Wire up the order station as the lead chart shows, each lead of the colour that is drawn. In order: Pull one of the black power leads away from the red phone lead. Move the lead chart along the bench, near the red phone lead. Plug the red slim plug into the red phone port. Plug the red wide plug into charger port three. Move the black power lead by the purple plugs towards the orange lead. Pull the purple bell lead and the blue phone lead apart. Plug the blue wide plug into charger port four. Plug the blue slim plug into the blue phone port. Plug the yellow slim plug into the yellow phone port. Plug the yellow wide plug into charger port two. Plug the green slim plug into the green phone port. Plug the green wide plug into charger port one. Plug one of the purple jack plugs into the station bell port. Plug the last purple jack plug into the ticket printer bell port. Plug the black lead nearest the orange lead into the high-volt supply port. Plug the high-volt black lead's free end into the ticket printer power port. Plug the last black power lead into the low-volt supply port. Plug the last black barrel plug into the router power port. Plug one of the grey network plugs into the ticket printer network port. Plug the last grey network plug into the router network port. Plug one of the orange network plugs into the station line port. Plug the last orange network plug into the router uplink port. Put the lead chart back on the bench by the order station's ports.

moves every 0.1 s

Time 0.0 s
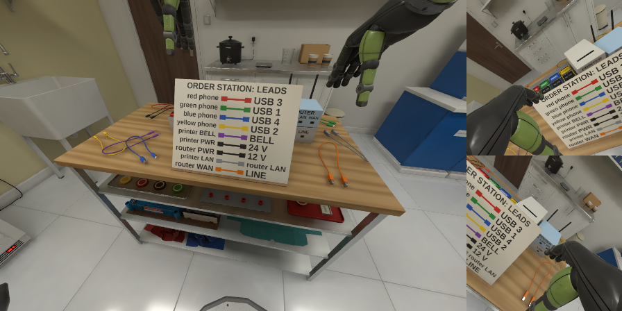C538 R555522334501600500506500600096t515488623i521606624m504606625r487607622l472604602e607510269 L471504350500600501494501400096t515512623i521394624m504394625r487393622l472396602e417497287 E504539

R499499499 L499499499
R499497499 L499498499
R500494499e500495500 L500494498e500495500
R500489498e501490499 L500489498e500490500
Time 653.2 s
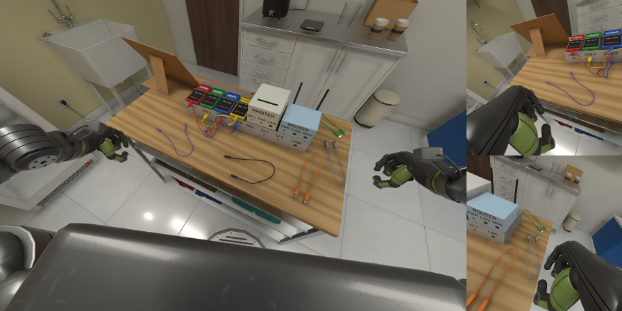C556 R599599301477597513552501586010t517529606i518564608m506543574r490540566l479539560e627536205 L414599321524597509532500405009t517471606i518435607m506457574r490460567l479461560e366547230 E507557

hold
B499498498
B497490492
B494479483
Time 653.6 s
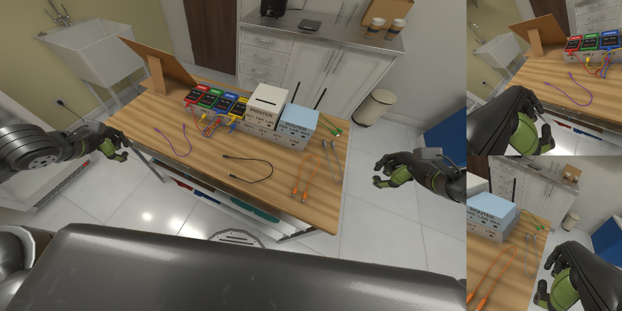C556 R599599301478597513552501586010t517529606i518564608m506543574r490540566l479539560e628536206 L415600321525596509532500405009t517471606i518435607m506457574r490460567l479461560e367547229 E507557

R504501499 B491467475
B487458468
B484450461
B483446457
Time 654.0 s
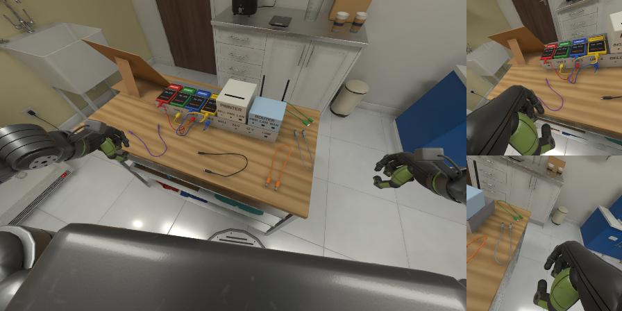C556 R599600301477597513552501586010t517529606i518564608m506543574r490540566l479539560e625536208 L415599321524597509532500405009t517471606i518435607m506457574r490460567l479461560e364547229 E507557

B482443455
B481442454
B482444455
B483447457
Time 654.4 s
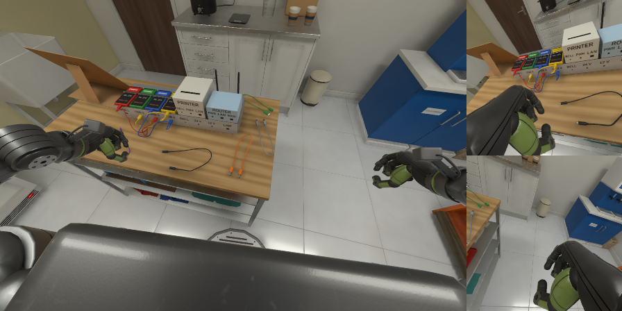C556 R598600301477596513552501586010t517529606i518564608m506543574r490540566l479539560e624537209 L414599321524597509532500405009t517471606i518435607m506457574r490460567l479461560e363547229 E507557

B485452462
B488460469
R497498501500500499500 B491470476
R496498502 B494481484
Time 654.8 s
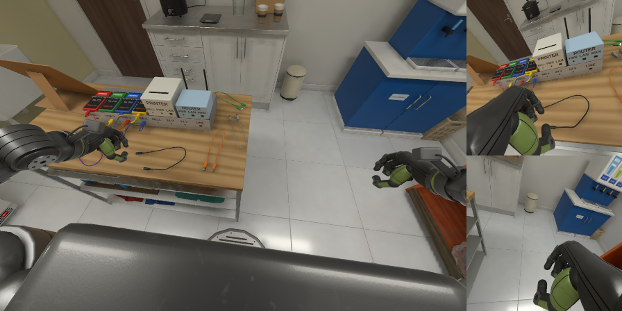C556 R598600301477596513552500586010t517529606i518564608m506543574r490540566l479539560e625537208 L413599321524597509532501405009t517471606i518435607m506457574r490460567l479461560e363547230 E507557

B497491493
B500497502
B501496509
B500492516
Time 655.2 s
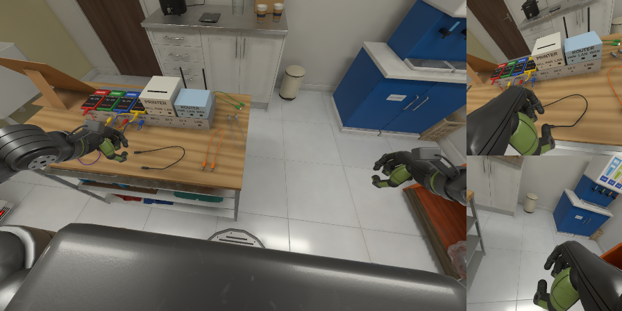C556 R599599301478597513551500586010t517529606i518564608m506543574r490540566l479539560e628537205 L414600321525597509533500405009t517471606i518435607m506457574r490460567l479461560e367547231 E507557

B500488523
B500484530
B501480535
B501476542
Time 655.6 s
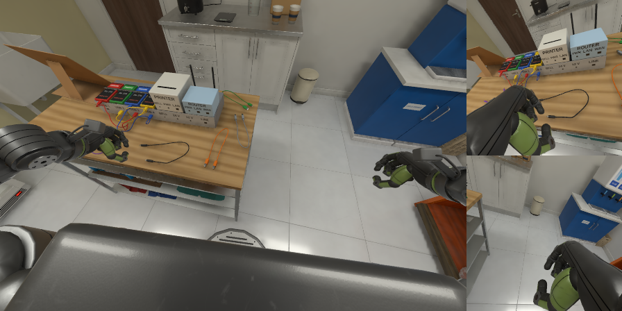C556 R599599301478597513552500586010t517529606i518564608m506543574r490540566l479539560e626537204 L414599321524597509532501405009t517471606i518435607m506457574r490460567l479461560e365547233 E507557

B501473547
B501471553
B502468558
B502465563
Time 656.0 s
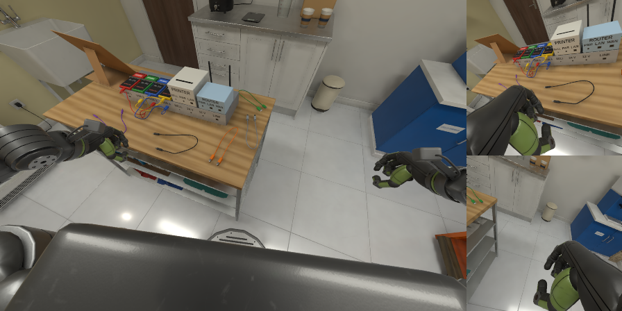C556 R599599301478597513552500586010t517529606i518564608m506543574r490540566l479539560e625537203 L414599321525597509532500405009t517471606i518435607m506457574r490460567l479461560e365547234 E507557

B502463567
B503461571
B503459575
B503457578
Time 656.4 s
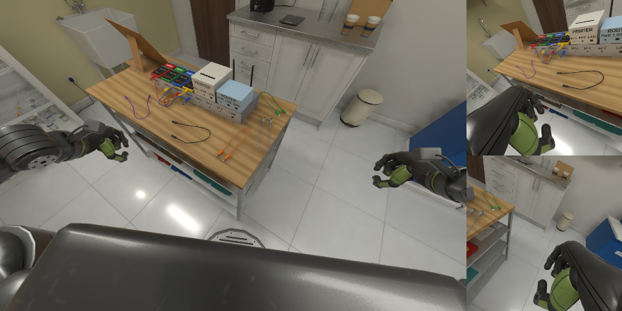C556 R599599301478597513552500586010t517529606i518564608m506543574r490540566l479539560e625537202 L414599321524597509532501405009t517471606i518435607m506457574r490460567l479461560e365547235 E507557

B503456580
B504455582
B504454583
B503454584
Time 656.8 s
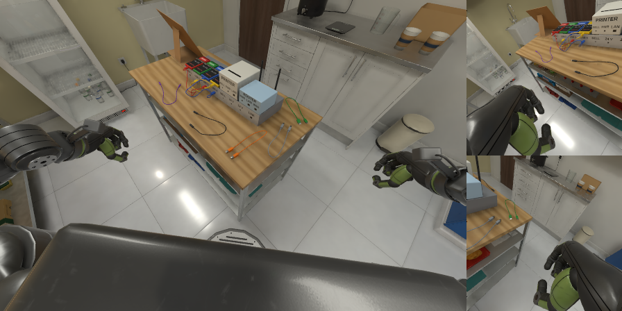C556 R599599301478597513552500586010t517529606i518564608m506543574r490540566l479539560e624537202 L414599321524597509532501405009t517471606i518435607m506457574r490460567l479461560e364547235 E507557

B503453584
B504454584
B504454583
B503455581
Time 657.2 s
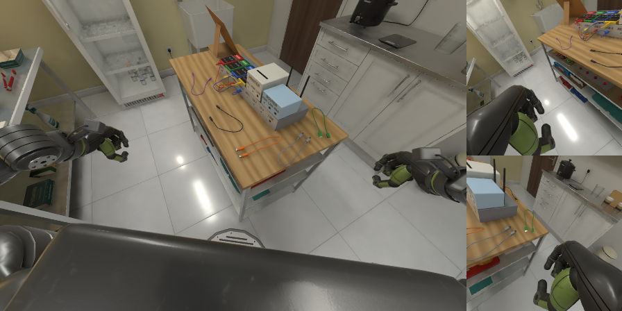C556 R599599301478597513552500586010t517529606i518564608m506543574r490540566l479539560e624537203 L414599321524597509532501405009t517471606i518435607m506457574r490460567l479461560e364547235 E507557

B503456579
B503458576
B503460574
B503462570
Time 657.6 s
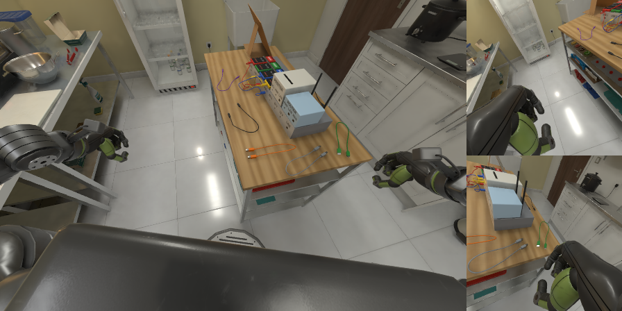C556 R598600301478597513552500586010t517529606i518564608m506543574r490540566l479539560e624537203 L414599321524597509532501405009t517471606i518435607m506457574r490460567l479461560e364547234 E507557

B502464566
B502466561
B502468557
B501472551
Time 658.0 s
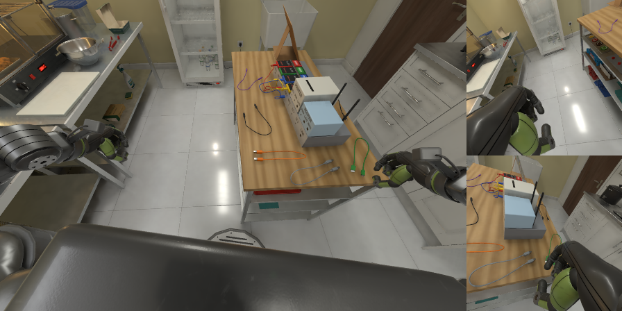C556 R598600301478597513552500586010t517529606i518564608m506543574r490540566l479539560e625537204 L414599321524597509532501405009t517471606i518435607m506457574r490460567l479461560e365547233 E507557

L500500501 B501475545
B501478540
B501482534
B500485527
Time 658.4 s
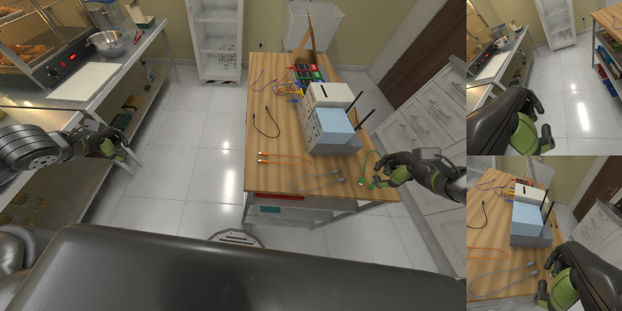C556 R598600301478597513552500586010t517529606i518564608m506543574r490540566l479539560e626537205 L414599321524597509532501405009t517471606i518435607m506457574r490460567l479461560e365547232 E507557

B500488520
B500493513
B500497507
B501495498
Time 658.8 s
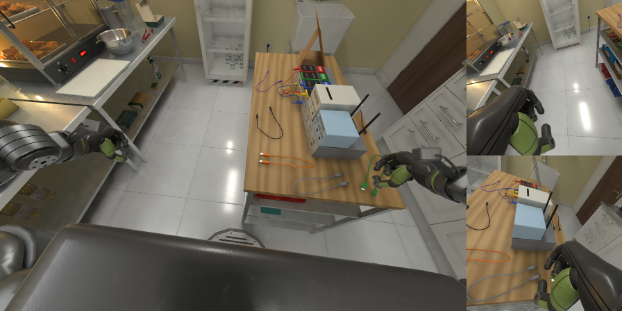C556 R598600301478597513552500586010t517529606i518564608m506543574r490540566l479539560e627537206 L414599321524597509532501405009t517471606i518435607m506457574r490460567l479461560e366547230 E507557

B504486485
B508473470
B511461457
B513451447
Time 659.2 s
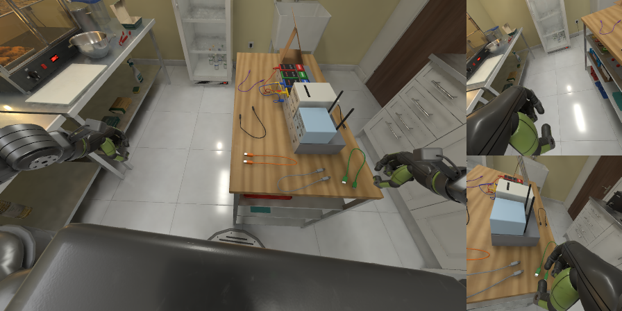C556 R600599301478597513552500586010t517529606i518564608m506543574r490540566l479539560e627536208 L416599321525596509532500405009t517471606i518435607m506457574r490460567l479461560e366547228 E507557

B514446441
B514445440
B513448443
B512455451
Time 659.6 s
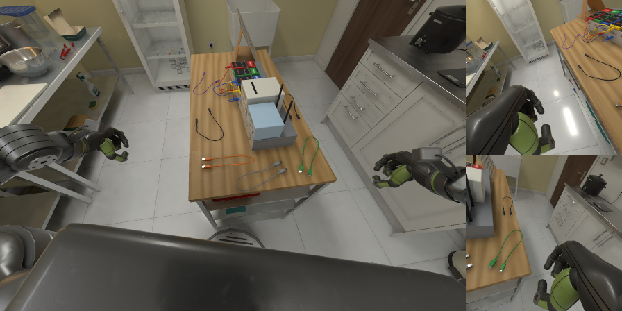C556 R598600301477597513552501586010t517529606i518564608m506543574r490540566l479539560e624537207 L414599321524597509532500405009t517471606i518435607m506457574r490460567l479461560e363547227 E507557

B510464461
B506476473
B503489488
hold
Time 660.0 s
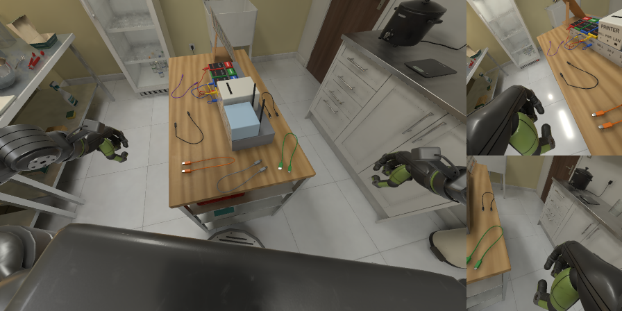C556 R597600301477596513552501586010t517529606i518564608m506543574r490540566l479539560e625537206 L413599321524597509533500405009t517471606i518435607m506457574r490460567l479461560e364547230 E507557

hold
hold
hold
hold
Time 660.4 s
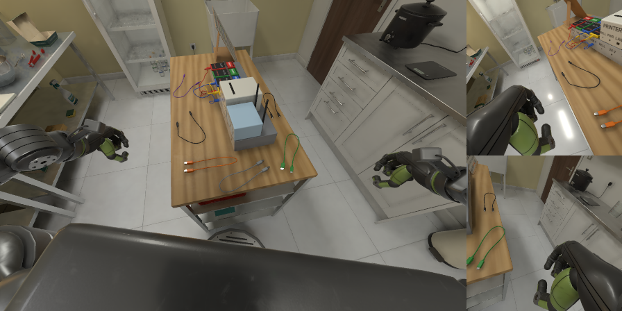C556 R599599301478597513552500586010t517529606i518564608m506543574r490540566l479539560e628537206 L414599321524597509532500405009t517471606i518435607m506457574r490460567l479461560e367547230 E507557

hold
hold
hold
hold
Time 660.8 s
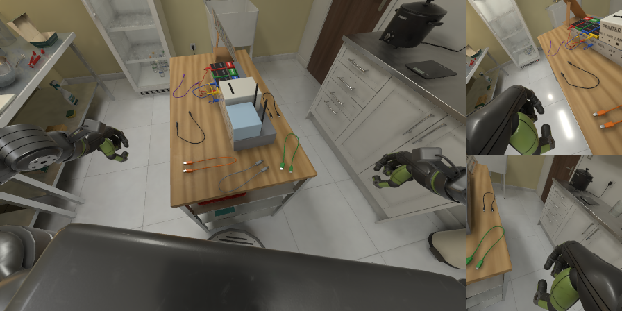C556 R599600301478597513552500586010t517529606i518564608m506543574r490540566l479539560e627537206 L414599321524597509532501405009t517471606i518435607m506457574r490460567l479461560e366547230 E507557

R494503509499496498500
R490508518497491495500
R485514528495486493500
R480517535495482491500
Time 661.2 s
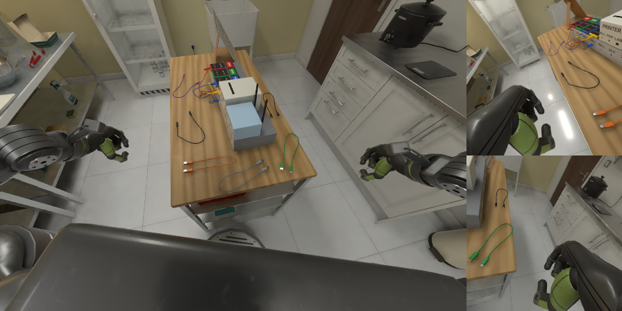C556 R593604310484599505537501593010t517529606i518564608m506543574r490540566l479539560e631542217 L414599321524597509532501405009t517471606i518435607m506457574r490460567l479461560e366547230 E507557

R477519539495479491500
R475520541495478493500
R475520541495477494500
R475519540496476496500
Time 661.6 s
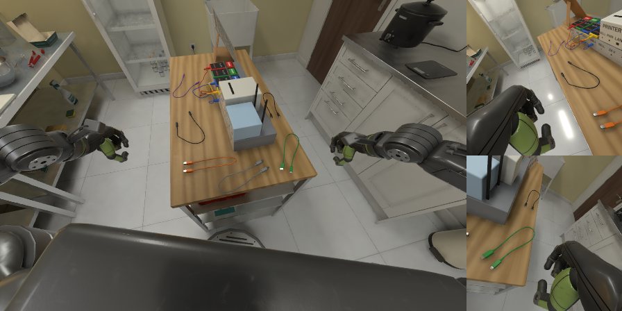C556 R583613327495600493504507600010t517529606i518564608m506543574r490540566l479539560e632556242 L414599321524597509532500405009t517471606i518435607m506457574r490460567l479461560e366547230 E507557

R476520540497475498500
R477520540498475500500
R477520540498474502500e482515544
R477519539499474503500e479513543
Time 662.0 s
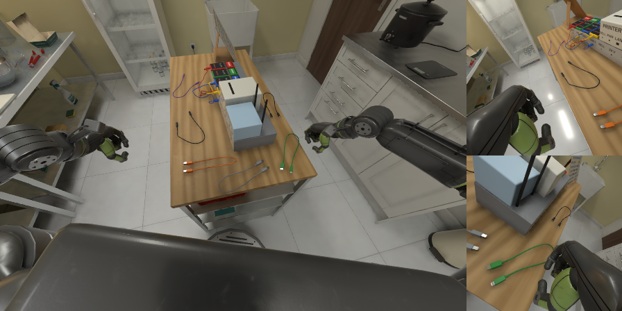C556 R573623344498599487466512593010t517529606i518564608m506543574r490540566l479539560e625565263 L414599321524597509532500405009t517471606i518435607m506457574r490460567l479461560e366547230 E507557

R478518538501475505500
R479519537502475507500
R481519535502476508500
R483519531503478508500
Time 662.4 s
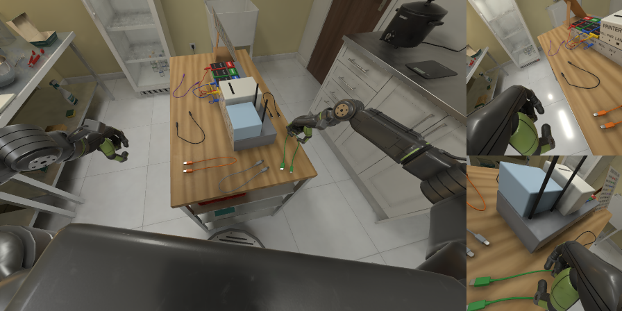C556 R563631360492599486433506574010t517529606i518564608m506543574r490540566l479539560e612572280 L414599321524597509532500405009t517471606i518435607m506457574r490460567l479461560e367547230 E507557

R488521523503483507500
R493525514502489504500
R497522506502495502500
R500517501
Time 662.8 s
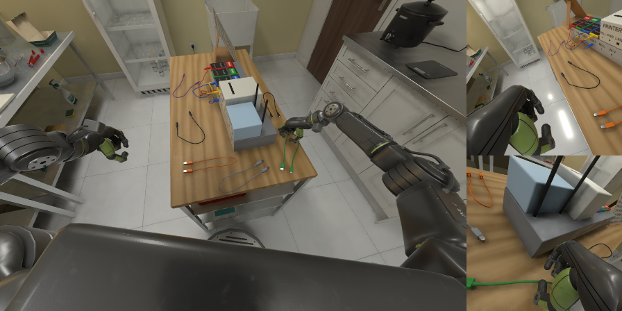C556 R560641366488598486423500564010t517529606i518564608m506543574r490540566l479539560e601579288 L414599321524597509532500405009t517471606i518435607m506457574r490460567l479461560e367547229 E507557

R502510499
hold
hold
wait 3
R502498498
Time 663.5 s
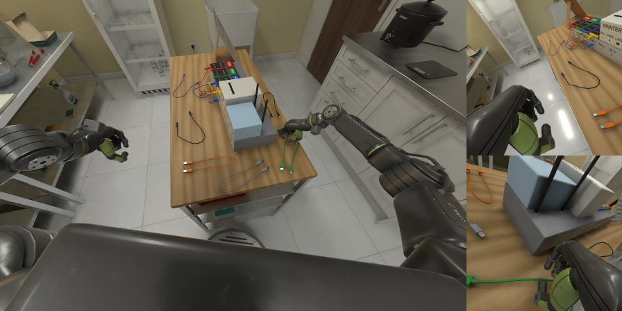C556 R560643366489598487423500564010t517529606i518564608m506543574r490540566l479539560e600580288 L414599321524597509532500405009t517471606i518435607m506457574r490460567l479461560e367547229 E507557

hold
hold
hold
R500507498
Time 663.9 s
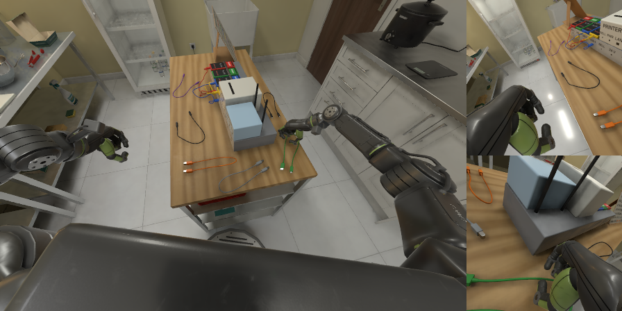C556 R561643366489599487423500564010t517529606i518564608m506543574r490540566l479539560e601580287 L414599321524597509532500405009t517471606i518435607m506457574r490460567l479461560e367547229 E507557

R499514498
R499515499
R501512500
R501511499
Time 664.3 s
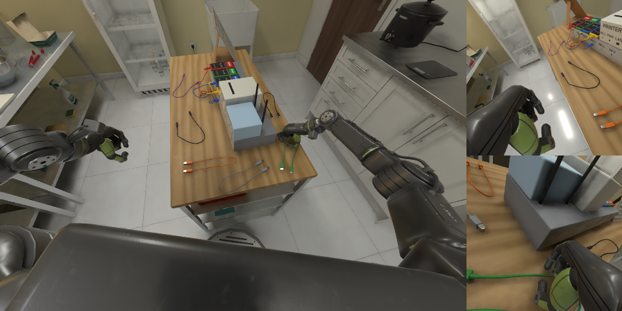C556 R560649366489598487423500564010t517529606i518564608m506543574r490540566l479539560e598583288 L414599321524597509532500405009t517471606i518435607m506457574r490460567l479461560e367547229 E507557

R500509499
R500504499
hold
hold
Rt500504501i501495500
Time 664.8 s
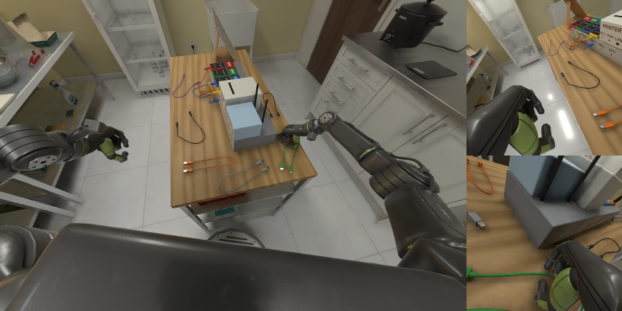C556 R560650366489599487423500564010t518529606i518564608m506543574r490540566l479539560e597584288 L414599321524597509532500405009t517471606i518435607m506457574r490460567l479461560e367547230 E507557

hold
Ri501495500
Rt499503500i500495500
Ri500495500
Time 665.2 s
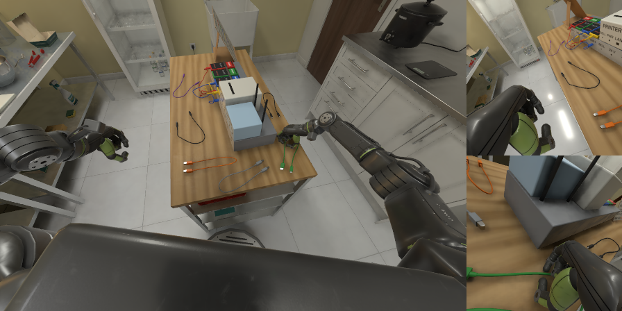C556 R560650366489599487423500564003t518533606i519558608m506543574r490540566l479539560e597584288 L414599321524597509532500405009t517471606i518435607m506457574r490460567l479461560e367547230 E507557

Rt499503500i500495500
Rt500503501i501495500
R501502498t500503501i500496500
Rt500503501i500496500
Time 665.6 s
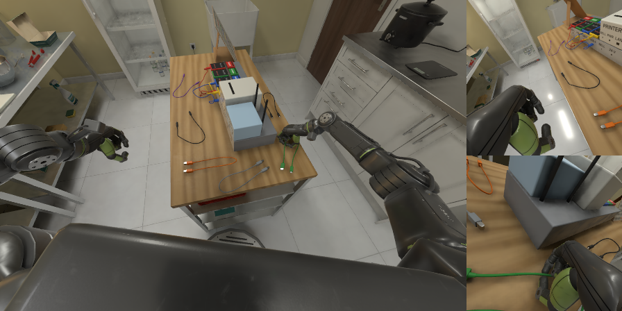C556 R560650366489599487423500564000t518536606i519553608m506543574r490540566l479539560e597584288 L414599321524597509532500405009t517471606i518435607m506457574r490460567l479461560e367547230 E507557

Rt500503501i501496500
Rt500503500i501496499
Rt500504500i501496498
Rt500503499m500500499
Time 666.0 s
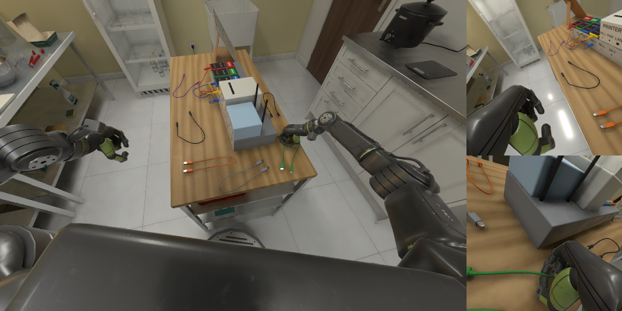C556 R560650366489599487423499564000t518537606i520551608m506543574r490540566l479539560e597584288 L414599321524597509532500405009t517471606i518435607m506457574r490460567l479461560e367547230 E507557

Rt500506497i501493496m500500497r500500497l500500497
Rt501509495i502491494l501500497
Ri501491494m500500497r500500497
Rm500500497r500500497l501501498
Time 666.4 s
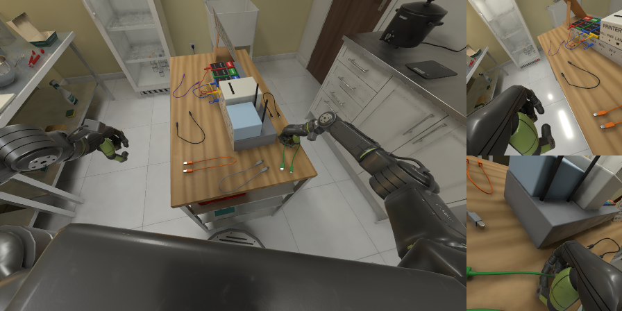C556 R560651366489599487423500564000t518537605i519551607m507543571r490540563l479539557e597584288 L414599321524597509532500405009t517471606i518435607m506457574r490460567l479461560e367547230 E507557

Rm500500497l500500498
Rm500500497r500500497l500500498
Rm500500497r500500497l500500498
R500501498m500500497l500501498
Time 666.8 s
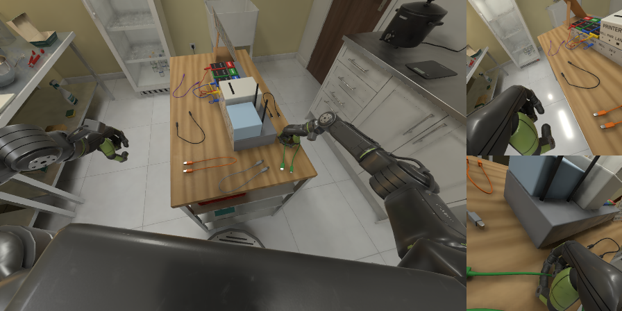C556 R561651366489599487423500564000t519538605i520551607m507544567r490540560l479540554e597584288 L414599321524597509532500405009t517471606i518435607m506457574r490460567l479461560e367547230 E507557

R500498498m500500497r500501498l500501498
R500495498m500500497r500501498l500501498
R500491499m500501498
R501490499t500506498i500494497m500501498r500501499l500501499
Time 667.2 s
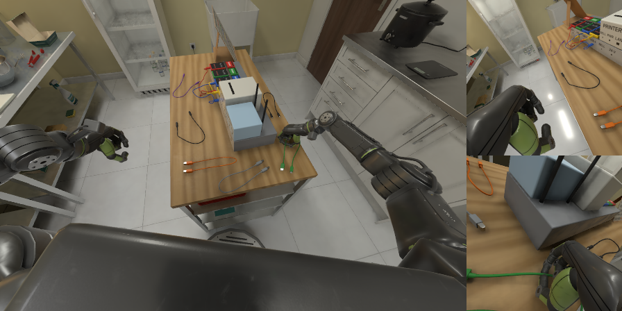C556 R560649366489598487423500564000t519537605i520551607m507544564r490541557l478541552e598583288 L414599321524597509532500405009t517471606i518435607m506457574r490460567l479461560e367547229 E507557

R501489499t500503499i500496498m500501499l500501499e505492501
R501488499r499502499
R501483499
R501479499m500500501
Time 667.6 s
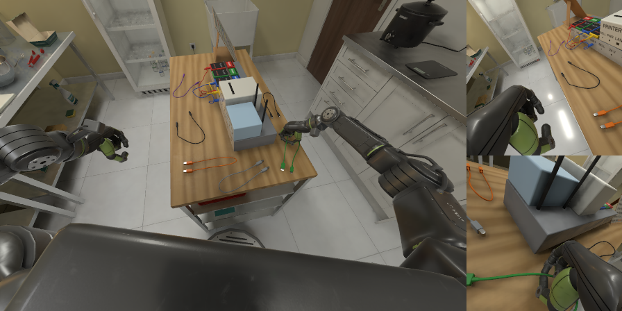C556 R560644366489599487423500564000t518537606i520551608m507545563r490543556l478542551e600580287 L414599321524597509532500405009t517471606i518435607m506457574r490460567l479461560e367547229 E507557

R500478499l500500501
R500482499
R501489499499500500500
hold
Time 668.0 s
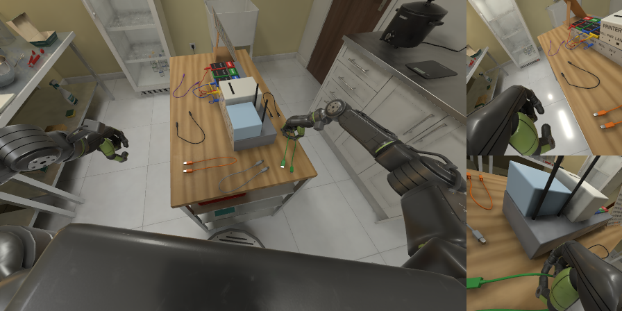C556 R560637366489598487423500564000t518537606i520551608m507545564r490543556l478542552e603577287 L414599321524597509532500405009t517471606i518435607m506457574r490460567l479461560e367547229 E507557

hold
hold
R502492496500499500500
R503483493
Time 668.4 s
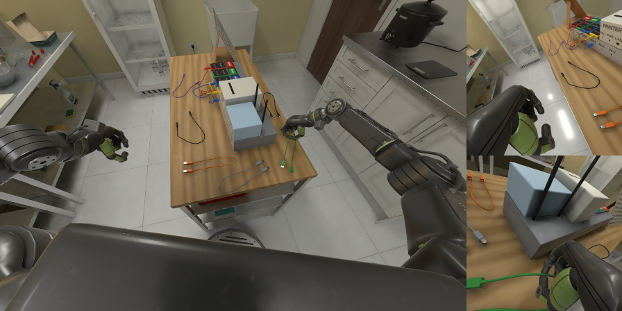C556 R561636365489598486423500564000t518537606i520551608m507545564r490543556l478542552e603577287 L414599321524597509532500405009t517471606i518435607m506457574r490460567l479461560e367547229 E507557

R505476491501498500500
R506472489
R506468487500498500500
R506466487500497500500t500505498
